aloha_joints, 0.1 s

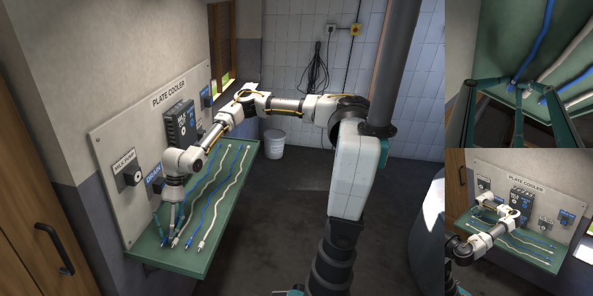R joints 89 14 -106 93 93 -51 -108, 565 160 12, -1 39 -92, -100 -8 -2, 19, tips 0 -29 200, -1 3 200, -13 7 200. Torso joints 373. Base. Camera 99 709 782, 35 -79 -50, -92 -38 -4
[1.560, 0.252, -1.848, 1.630, 1.616, -0.895, -1.882, 0.11, 0.000, -0.029, 0.200, -0.001, 0.003, 0.200, -0.013, 0.007, 0.200, 0.373, 0.000, 0.000, 0.000]

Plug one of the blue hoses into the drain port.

[1.559, 0.256, -1.847, 1.629, 1.617, -0.896, -1.888, 0.15, 0.000, -0.029, 0.200, 0.015, -0.001, 0.198, -0.013, 0.008, 0.200, 0.373, 0.000, 0.000, 0.000]
